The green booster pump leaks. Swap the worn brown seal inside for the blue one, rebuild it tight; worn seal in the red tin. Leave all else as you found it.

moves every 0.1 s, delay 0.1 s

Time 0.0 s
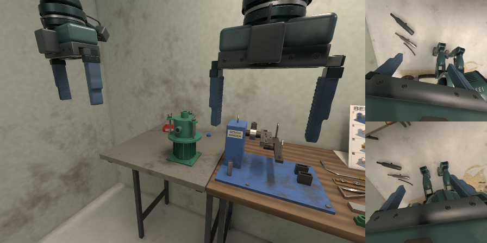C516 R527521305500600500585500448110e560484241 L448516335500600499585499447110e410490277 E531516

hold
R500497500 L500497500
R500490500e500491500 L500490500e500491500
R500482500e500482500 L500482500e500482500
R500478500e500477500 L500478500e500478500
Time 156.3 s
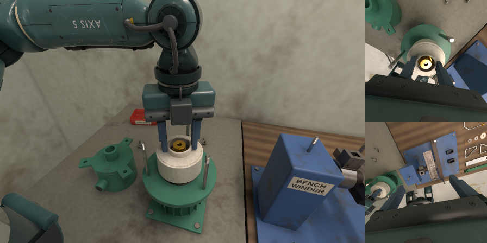C534 R583515303500600500593500464110e601485235 L500561311500600500599500510048e425509319 E521534

L500506500
L500505500
hold
hold
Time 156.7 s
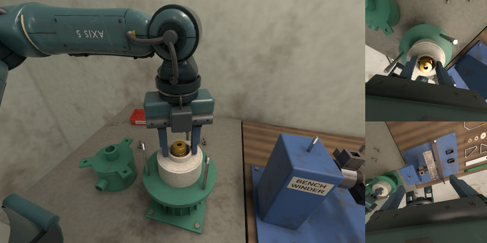C534 R583515303500600500593500464110e601485235 L500564312500600500599500511048e425511320 E521534

L500501500500500500517
hold
hold
hold
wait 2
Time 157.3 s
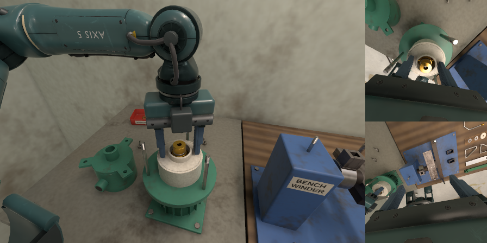C534 R583515303500600500593500464110e601485235 L500564311500600500599500511064e425511320 E521534

L500498500
L500489500e499493496
L499477500e498489493
L496468501e497489492
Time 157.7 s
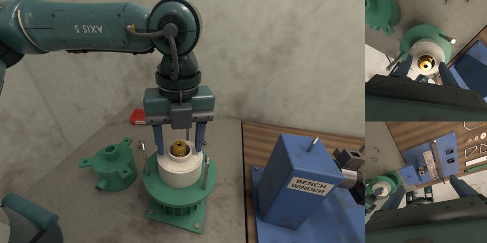C535 R583515303500600500593500464110e601485234 L500561311500600500599500510065e425509320 E521534

L491466503500500500494e493491492
L480476508e482500492
L468490513500500500492e470510491
L459504516e463519490
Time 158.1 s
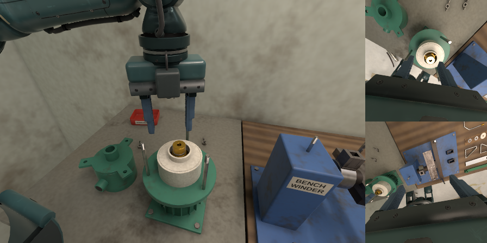C534 R583515303500600500593500464110e601485235 L494549314500600500599500511056e421506316 E521534

L456512517e460524489
L457518516e462527488
L458521516e464528485
L459523516
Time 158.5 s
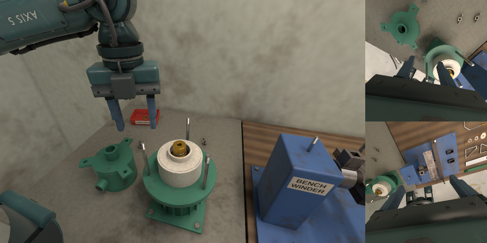C534 R583515303500600500593500464110e601485235 L475555321500600500599500510056e404516311 E521534

L459524516500500500497
L461526515
L465529513
L475527509
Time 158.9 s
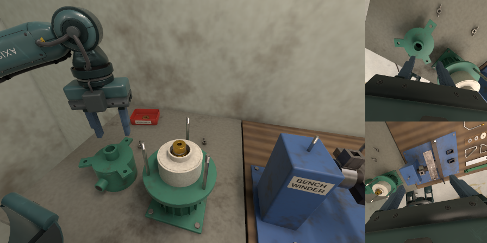C534 R583515303500600500593500464110e601485235 L458566328501600500599499510053e391529304 E521534

L487522506
L495513503
hold
L500500500
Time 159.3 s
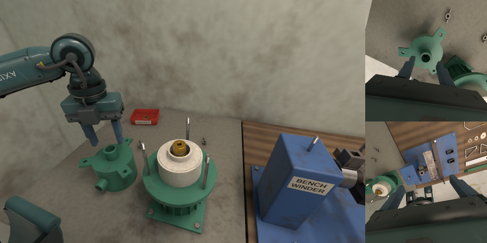C534 R583515303500600500593500464110e601485235 L453573330500600500599500510053e386536299 E521534

hold
L500503500
L500519500
L500535500
L500529500
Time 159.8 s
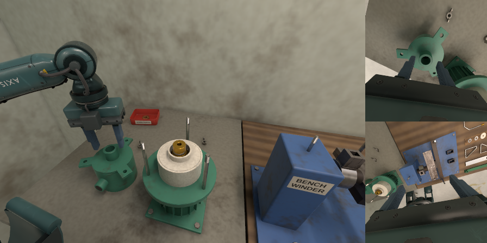C534 R583515303500600500593500464110e601485235 L453579330500600500599500510053e385537299 E521534

L500513500
L500503500
hold
hold
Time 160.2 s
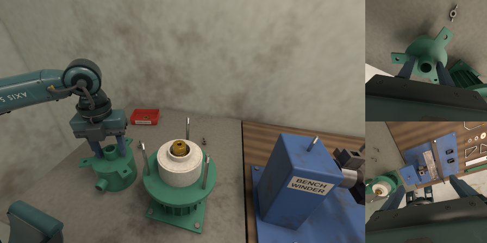C534 R583515303500600500593500464110e601485235 L453585330500600500599500510053e385539298 E521534

L500500500500500500460
L500500500500500500460
L500500500500500500460
L500500500500500500460
hold
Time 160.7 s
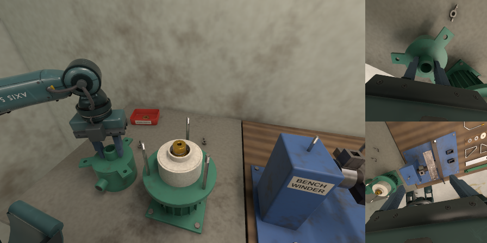C534 R583515303500600500593500464110e601485235 L453585330500600500599500510036e385539298 E521534

hold
L501498500
L501486500
L501471499
L502455499e505483504
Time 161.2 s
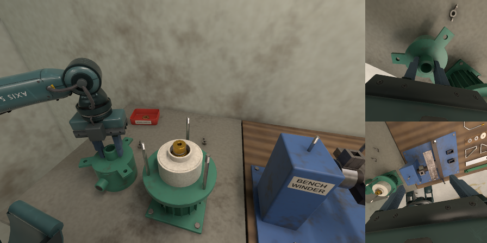C535 R583515302500600500593500464110e601485234 L453583329500600499599500510035e385538298 E521534

L503444498
L506441498
L509443496
L513443495
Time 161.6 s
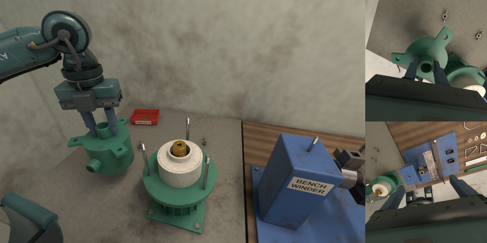C534 R583515303500600500593500464110e601485235 L454562329500600499599500510035e388531301 E521534

L517446493
L522449491e523463507
L528453489e524455499
L535457487e528453497
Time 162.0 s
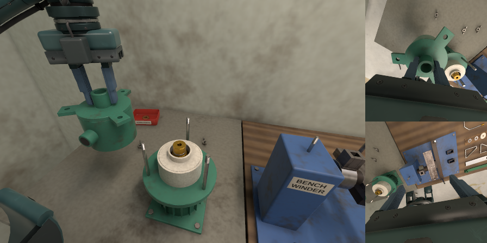C535 R583515303500600500593500464110e601485234 L461539326500600499599500510035e397518305 E521534

L540463485e533459500
L545472483e537466502
L549481481e539471503
L551492481e539476503
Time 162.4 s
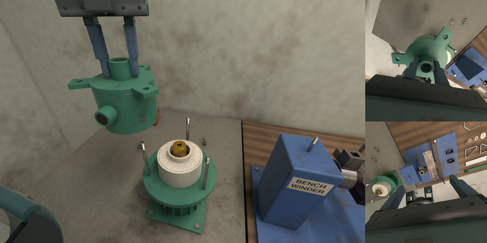C535 R583515303500600500593500464110e601485235 L478524320500600500599500511035e411500305 E521534

L548503481e536482504
L536521486e524494506
L522535492e511503509
L510539497e502508509
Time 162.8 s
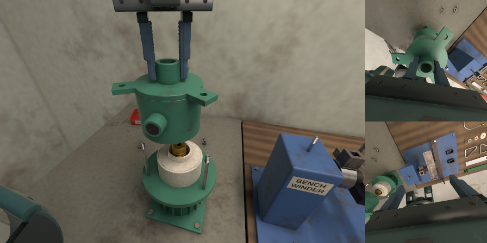C534 R583515303500600500593500464110e600485235 L497526312500600500599500510035e425493307 E521534

L502531500e498509507
L499517500e497506504
hold
hold
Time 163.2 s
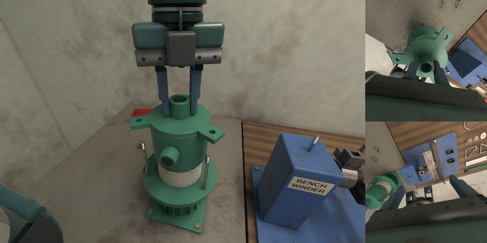C535 R583515302500600500593500464110e601485234 L500539311500600500599500510035e425496310 E521534

hold
L500500501500501500500
L499502501
L499504500500501500500
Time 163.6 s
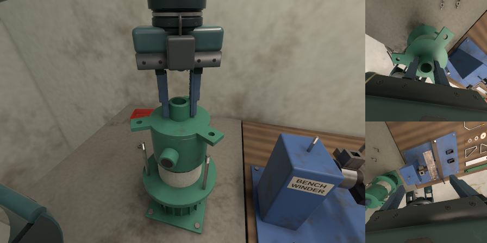C535 R583515303500600500593500464110e601485234 L500540312500600500600500510035e425496310 E521534

L500505500
L500505500
L500505500
hold
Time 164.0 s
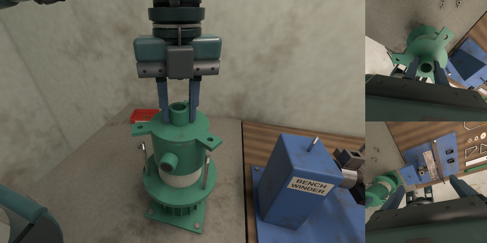C535 R583515303500600500593500464110e601485234 L500543312500600500600500509035e425497311 E521534

hold
L500498499
hold
L500499500
L500505500
L500512499
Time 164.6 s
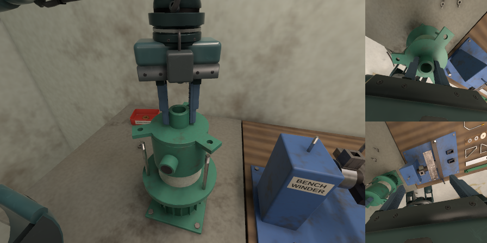C535 R583515303500600500593500464110e601485234 L500544312500600500600500509035e425498311 E521534

L499512499
L500508500
L500506500
L500505499e500500500
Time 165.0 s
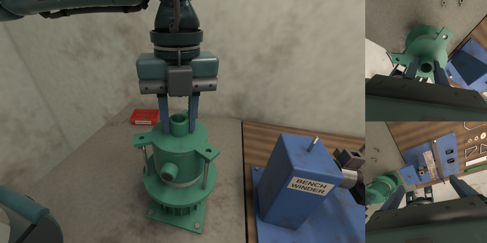C535 R583515303500600500593500464110e601485234 L500549312500600500600500509035e424500313 E521534

L500502499e500498499
Le500498499
L500498500
hold
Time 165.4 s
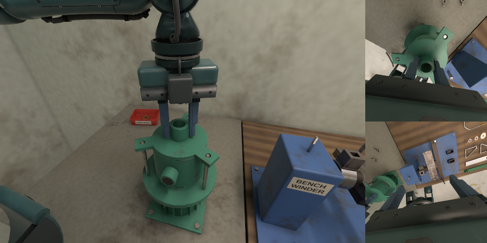C535 R583515303500600500593500464110e601485234 L500551311500600500600500509035e424500313 E521534

hold
L500501500
L500504500
L500505500
L500504499
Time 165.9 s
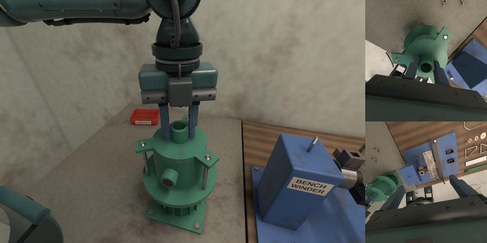C535 R583515303500600500593500464110e601485234 L500553312500600500600500509035e424500313 E521534

hold
hold
hold
L500502500500500500518
hold
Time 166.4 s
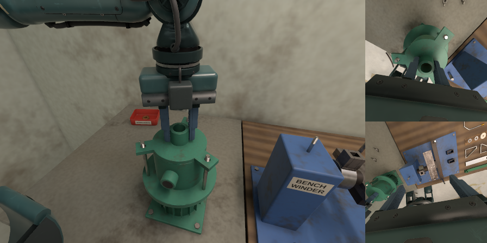C535 R583515303500600500593500464110e601485234 L500554311500600500600500509035e424501314 E521534

hold
hold
L500493500
L500480500
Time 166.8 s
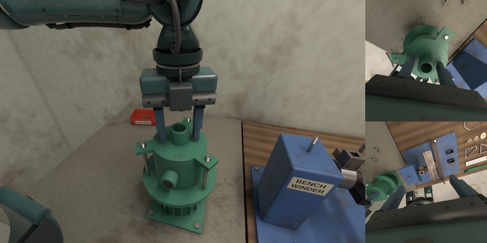C534 R583515303500600500593500464110e601485235 L500554312500600500600500509053e424501314 E521534

L500473502
L502475505500499500500e503491493
L507484515500498500494e508493497
L512495530500496500500
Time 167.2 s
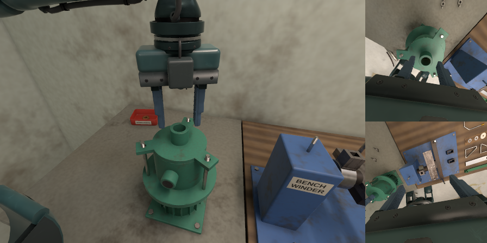C534 R583515303500600500593500464110e601485235 L500545313500600500600500510053e425498312 E521534

L517505541500495500494
L519512547500494500500
L520516548500494500495e526508513
L520520548501494500500e527509512
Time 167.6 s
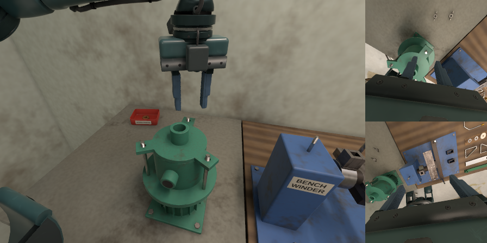C534 R583515303500600500593500464110e601485235 L507545328500600499599500516043e433500316 E521534

L520524546501494500496e527512513
L518529544501494500500e526516514
L516535541501494500500e525519513
L515540537501493499500e523522513
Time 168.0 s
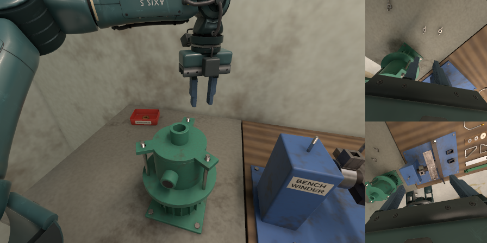C534 R583515303500600500593500464110e601485235 L515555348499600499597501525034e444505321 E521534

L514544531500494499500e520523512
L511548526500494500500
L508551520501494500500
L506552514501494500500
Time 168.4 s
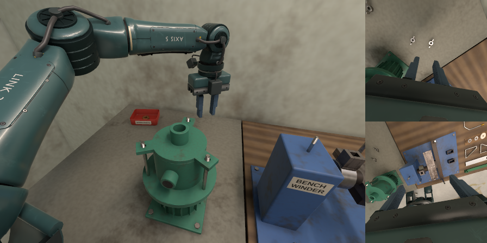C534 R583515303500600500593500464110e601485235 L520574361500600499594501534034e454515327 E521534

L504549509501494499500
L502541505501495499500
L500528502500497500500
L501513500
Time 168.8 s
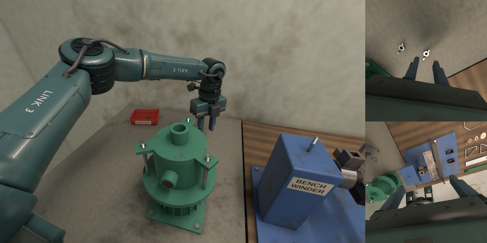C534 R583515303500600500593500464110e601485234 L522595366500600500591500542034e457525330 E521534

L501502500
hold
hold
hold
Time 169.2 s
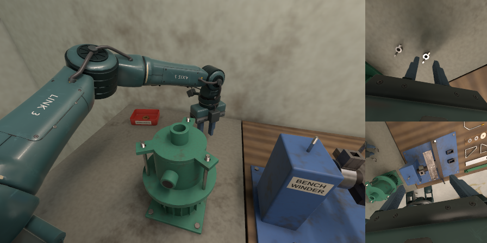C534 R583515303500600500593500464110e601485235 L522598366500600500590500543034e458527330 E521534

L500518501500495500500
L500535501500490500500
L500531500500492500500e504512502
L500513500e502502500
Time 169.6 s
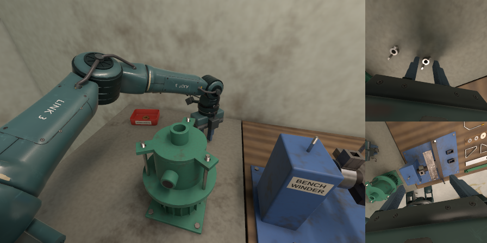C535 R583515303500600500593500464110e601485234 L522607366500600500586501551034e458530331 E521534

hold
hold
hold
L500502500500500500466
hold
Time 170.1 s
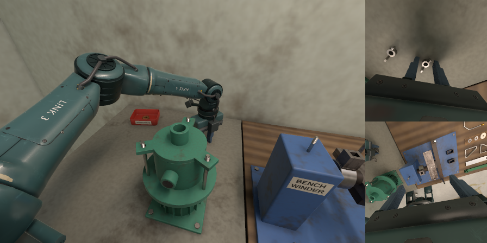C534 R583515303500600500593500464110e601485235 L522608366500600500586500551034e459531331 E521534

hold
hold
hold
hold
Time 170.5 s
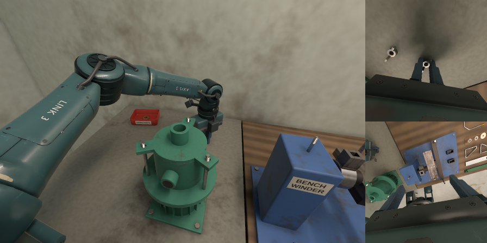C534 R583515303500600500593500464110e601485235 L522608366500600500586500551016e459531331 E521534

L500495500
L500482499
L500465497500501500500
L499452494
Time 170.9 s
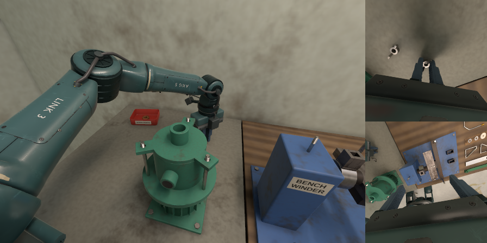C535 R583515303500600500593500464110e601485234 L522603365500600500586500551016e458529331 E521534

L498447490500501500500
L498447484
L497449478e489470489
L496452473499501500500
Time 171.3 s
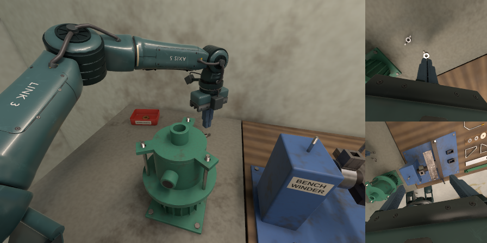C534 R583515303500600500593500464110e601485235 L522581360500600501586500550000e454519328 E521534

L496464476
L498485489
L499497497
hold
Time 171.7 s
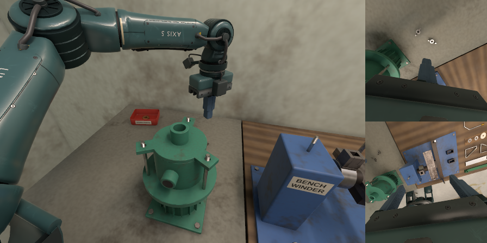C534 R583515303500600500593500464110e601485235 L520569353500600500587500550000e450510325 E521534

hold
L501507504500486500510
L501515508500471500519
L502519509500464500500
